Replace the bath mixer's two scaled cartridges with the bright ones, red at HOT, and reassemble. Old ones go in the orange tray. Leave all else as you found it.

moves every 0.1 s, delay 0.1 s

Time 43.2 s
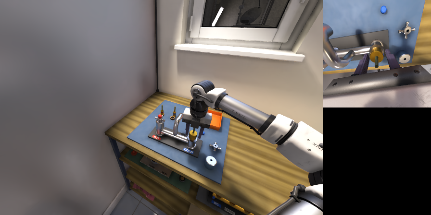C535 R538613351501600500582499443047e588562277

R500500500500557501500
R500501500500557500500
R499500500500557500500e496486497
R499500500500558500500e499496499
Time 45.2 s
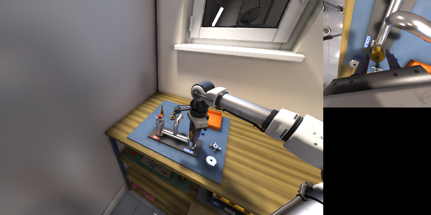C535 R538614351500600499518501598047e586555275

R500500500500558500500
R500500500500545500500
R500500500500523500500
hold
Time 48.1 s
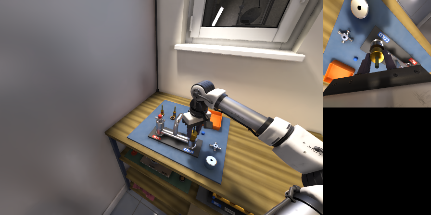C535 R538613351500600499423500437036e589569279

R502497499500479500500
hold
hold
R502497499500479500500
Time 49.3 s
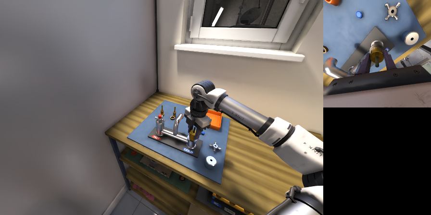C535 R538613351500600500563500422036e589570279

hold
hold
hold
R500490500e497483498
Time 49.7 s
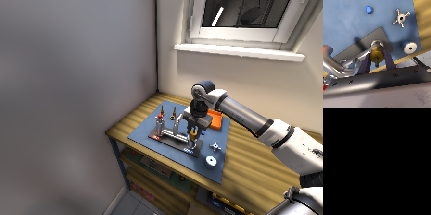C535 R538613351500600500571500429036e589570279

R500479500e495470495
R500464500500504500500e492466497
R500455500500509500500e492471498
R503459502500513500500
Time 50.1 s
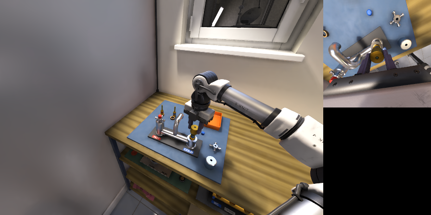C535 R538599351501600500566499425036e587558277

R507472503500516500500
R518493507500517500500
R529511511500517500500
R537526515500517500500
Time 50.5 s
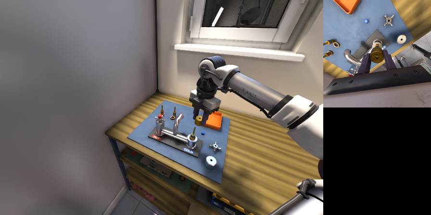C535 R545595354500600499547499412036e586555276

R540534516500517500500
R540538516500517500500
R539539515500517500500
R537541515501517499500
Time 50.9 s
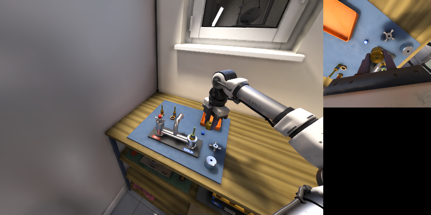C535 R562610361500600499523499403036e589562276

R535542514501517499500
R528540511500515500500
R519536507500511500500
R509526504501506499500
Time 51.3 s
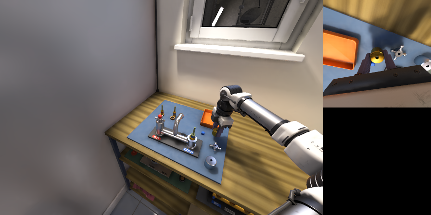C535 R575629365500600499501499400036e590570277

R503515501
R500506500
hold
hold
R500502500500500500515
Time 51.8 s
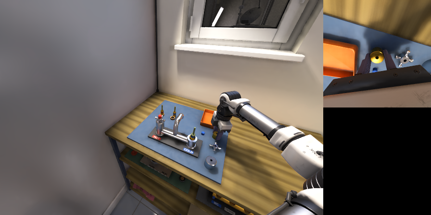C535 R575631366501600500500500400036e590572277

hold
hold
hold
hold
hold
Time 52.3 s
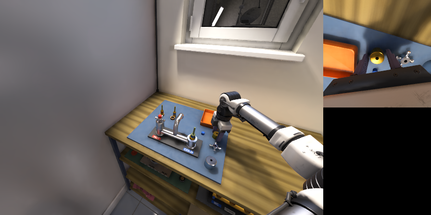C535 R575631366501600500500500400051e590572277

R500495500500502500500
R500486500500507500500
R499475499500513500500
R496466499500517501500
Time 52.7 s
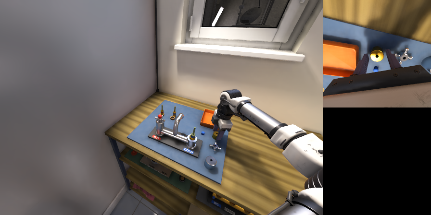C535 R574624365501600500487500401051e590569277

R489461496500519500500
R479460492500519500500
R470463489500519500500
R465467487500520501500
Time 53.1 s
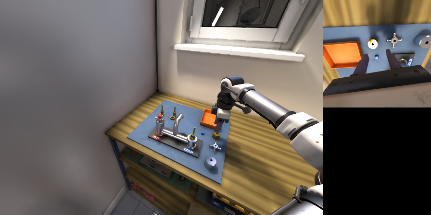C535 R565608362501600500459500409051e588559275

R463470486500520501500
R461472485499520500500
R460476484499519500500e494485500
R459481484500519501500e496493502
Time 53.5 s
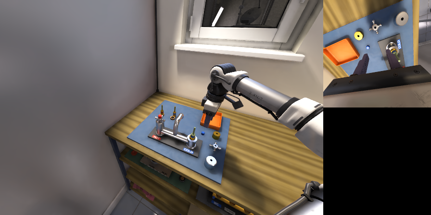C535 R551597356501600500438500422051e585550274

R465491486500520501500e497494501
R473502489500520500500e498496502
R483516493499518500500e504512505
R492529497500515501500e507521505
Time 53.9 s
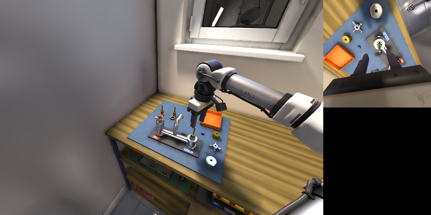C535 R538599351501600499417500444051e585551275

R498531500500510501500
R500524500500505500500
R500514500
R500506500
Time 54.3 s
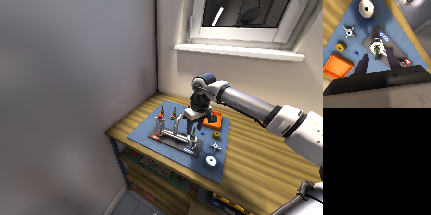C535 R538608351501600499413500450051e587556276

hold
R500500500
hold
R500500500500500500460
R501500500500500500460
R501500500500500500460
hold
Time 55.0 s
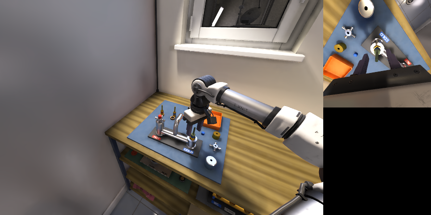C535 R538608351501600500413500450051e587556276

hold
hold
hold
R500500500500500500460
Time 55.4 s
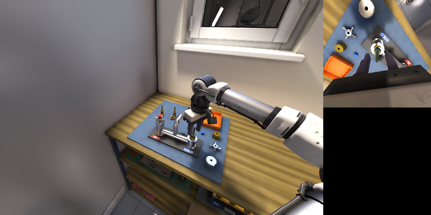C535 R538608351501600500413500450019e587556276

hold
hold
hold
hold
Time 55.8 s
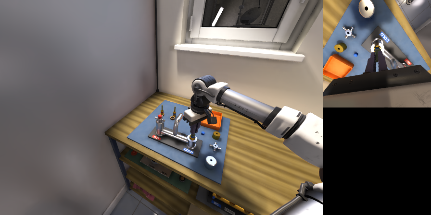C535 R538608351500600499413500450007e587556276

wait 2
R500496500
R500490500
R501482500
R501473500
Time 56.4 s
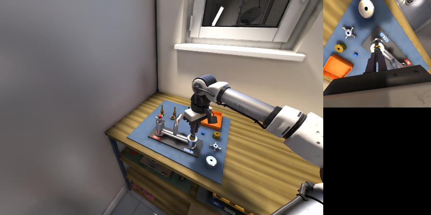C535 R538605351500600499413499450007e586555275

R504471504501503500500
R511469512500507499500
R519480521500512500500
R528500531500517500500
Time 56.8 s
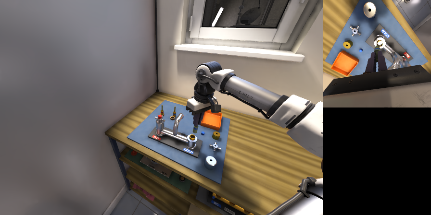C535 R543596356500600499409500459007e584550277

R534509536500519500500
R535510538500519500500
R535510538501520499500
R535512538501520499500
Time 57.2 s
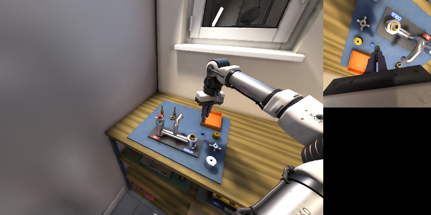C535 R559600374500600499401500490007e581553286

R535513538500520499500
R534514538500520500500
R534515537501519500500
R534517537501519499500
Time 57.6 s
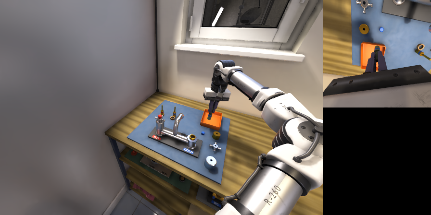C535 R571605387500600499401500515007e576557298

R532519535501520499500
R530522532500520499500
R523523524500518499500
R512524514500515499500
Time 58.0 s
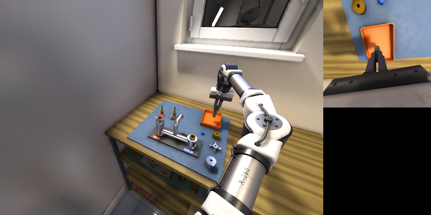C535 R583613400500600499409500541007e566565313

R505521506501510499500
R502515501501505500500
R501509500
R499504500
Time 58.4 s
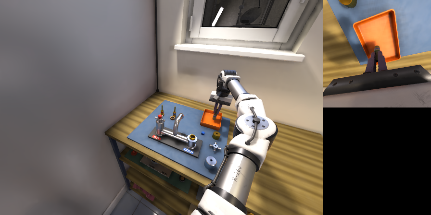C535 R585620402500600500414500550007e566568314

hold
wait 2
R500502500500500500519
hold
hold
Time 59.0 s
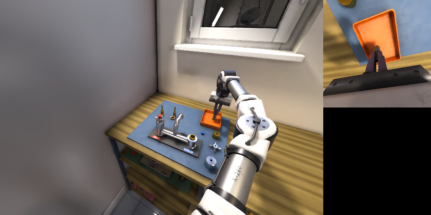C535 R585620402500600500414500550016e566568314

hold
hold
hold
R500494500500502500500
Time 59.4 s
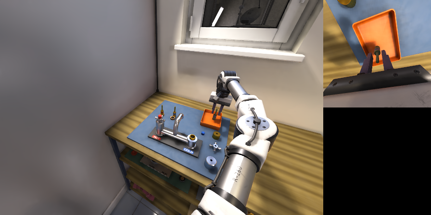C535 R585620402500600500414500550026e566568314

R500484500500507500500
R498475501500513500500
R496473501500517500500
R486476502500519500500
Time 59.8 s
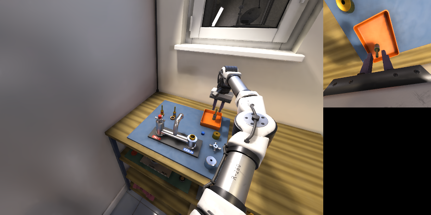C535 R584610402501600500425501567026e564564315

R470482504500519500500
R456489506499519500500
R448494507499520500500
R445498507500520501500
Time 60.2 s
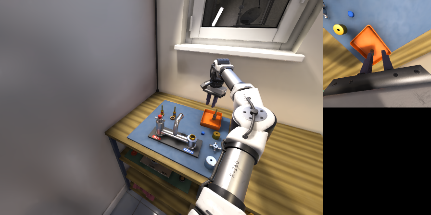C535 R565606404501600499447501585026e561560315

R445500507500520501500
R445502507500519500500
R444504507500519500500
R445505507500520501500
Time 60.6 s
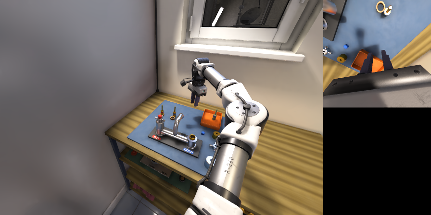C535 R541607407501600499473501596026e556558318

R446505507500520501500
R453506506500518500500
R464506505500515500500
R479504503500511500500
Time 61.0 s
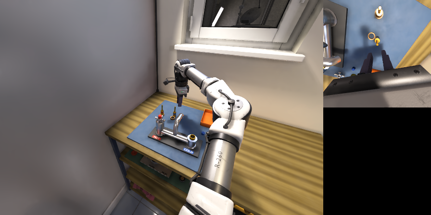C535 R524609410501600499498501600026e549558323

R491502501
hold
hold
hold
hold
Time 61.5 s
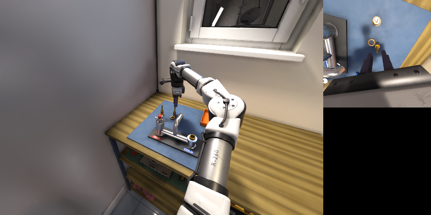C535 R522610410501600499500501600026e548558324

R500505500
R500510501
R500516501
R500519500
R501518500
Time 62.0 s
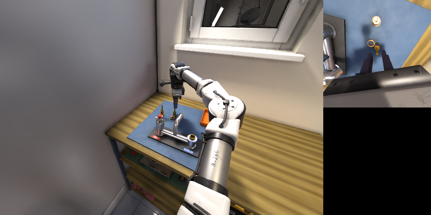C535 R522615410501600499500501600026e549560324

R501515500
R500511500
R500507500
hold
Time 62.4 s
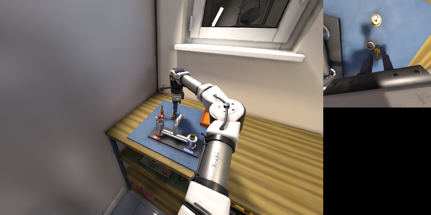C535 R523620410501600499500501600026e550562324

hold
R499500500
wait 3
R500500500500500500474
hold
hold
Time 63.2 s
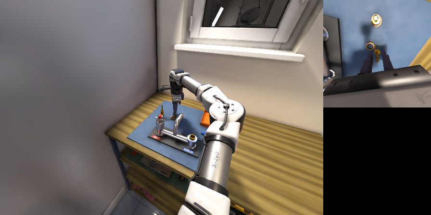C535 R522621410501600499500501600025e550563324

hold
hold
hold
R500495500
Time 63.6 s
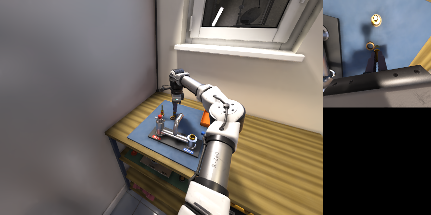C535 R522621410501600499500501600007e550563324

R500487500
R500474499500501500500
R500462497500502500500
R501453493500504500500
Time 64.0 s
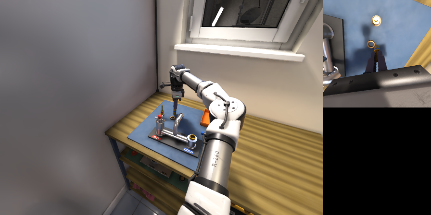C535 R522611409501600499501501600007e548558323

R503450487500505500500
R506451479500505500500
R508456471500506500500
R510464463499506501500e525482472
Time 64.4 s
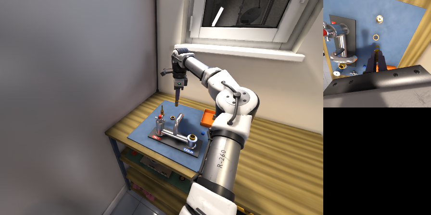C535 R525589399501600500510500599007e551547316

R512472457499506501500e531489469
R513480453499506500500e534493464
R514486450500506500500e536499463
R514493448499505500500e535502460
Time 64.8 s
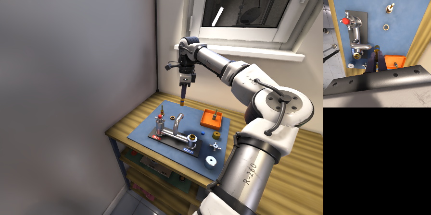C535 R530581382501600500518500598007e566543302

R515499447499505500500e532500457
R514507449499506500500
R513516452499506501500
R511528459499506501500
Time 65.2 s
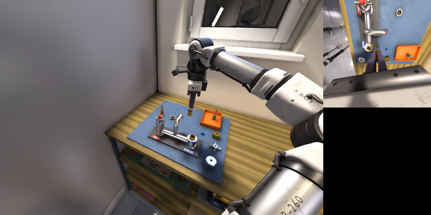C535 R536585359501600500527500596007e578544284

R509538469500506500500
R505540481500505500500
R502533491499504501500
R501521497499503501500
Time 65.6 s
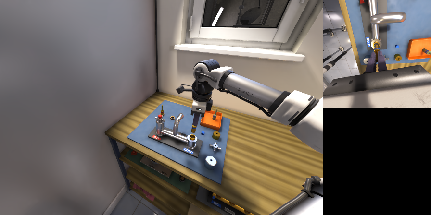C535 R538600351500600499534501594007e584549275

R500509499500502500500
hold
hold
hold
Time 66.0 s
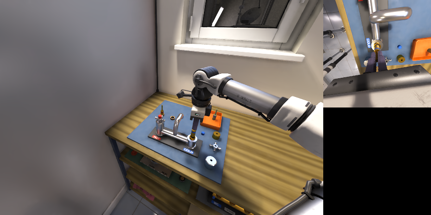C535 R538601351500600499535500594007e584549274

R501502501
R501504500
R500506500
R500508500
R500511500
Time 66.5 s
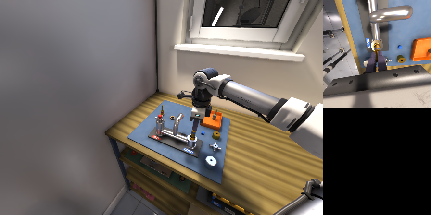C535 R538603351500600499535501594007e585550275

R500514500
R501520500
R501524500e504513502
R501526500
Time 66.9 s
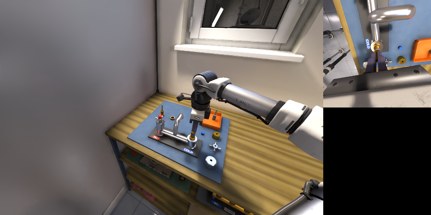C535 R538605352500600500535500594007e586552275

R501526500
R501520500
R501514500
R501508500
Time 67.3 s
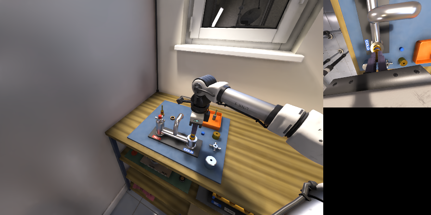C535 R538608352500600500535500594007e586553275

R501504500
R501503500
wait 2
R501509500
R501514500
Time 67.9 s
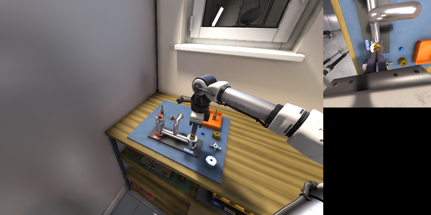C535 R538608351500600500535500594007e586553275

R501517500
R501520500
R501519500
R501516500
